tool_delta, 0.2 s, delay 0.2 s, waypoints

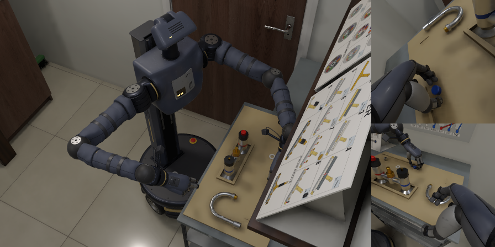R -91 1415 856, 19 86 46, 93 -1 -37, 54, tips 15 12 124, 24 81 125, 7 81 125, -10 40 66, -22 39 59. L 280 1532 932, 0 100 0, 45 0 89, 34, tips 15 -22 125, 24 -71 125, 6 -71 126, -10 -40 66, -21 -39 60. Base. Camera 1556, -5 77 63, 100 7 0

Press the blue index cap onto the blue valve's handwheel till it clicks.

R500501500500500500501t500500500i500500500m500500500r500500499l500500500 L500500500500500500484t500492500i500508500m500510500r500500500l500500500 B501500499
